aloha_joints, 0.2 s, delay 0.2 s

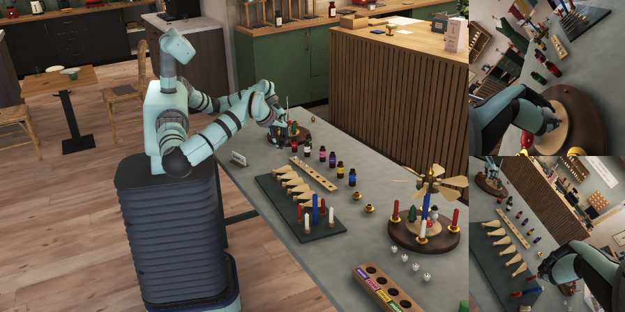R joints 2 94 31 116 127 -87 32, 413 -373 302, 0 0 -100, 91 42 0, 0, tips 12 36 104, 18 44 105, 3 41 105. L joints 34 47 -5 90 101 -97 -7, 535 312 72, -1 0 -100, -62 79 1, 9, tips 13 -27 104, 18 -48 105, 3 -50 105. Torso joints 228. Base. Camera 203 -1643 928, 4 89 -45, 99 -9 -10
[0.589, 0.816, -0.086, 1.566, 1.762, -1.685, -0.117, 0.12, 0.013, -0.027, 0.104, 0.018, -0.048, 0.105, 0.003, -0.050, 0.105, 0.041, 1.641, 0.542, 2.033, 2.216, -1.524, 0.558, 0.00, 0.012, 0.036, 0.104, 0.018, 0.044, 0.105, 0.003, 0.041, 0.105, 0.228, 0.000, 0.000, 0.000]

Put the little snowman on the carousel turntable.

[0.605, 0.794, -0.091, 1.516, 1.760, -1.680, -0.182, 0.00, 0.015, -0.041, 0.100, 0.017, -0.038, 0.102, 0.004, -0.045, 0.103, 0.040, 1.640, 0.543, 2.034, 2.216, -1.525, 0.559, 0.00, 0.013, 0.040, 0.103, 0.018, 0.042, 0.104, 0.003, 0.040, 0.104, 0.228, 0.000, 0.000, 0.000]
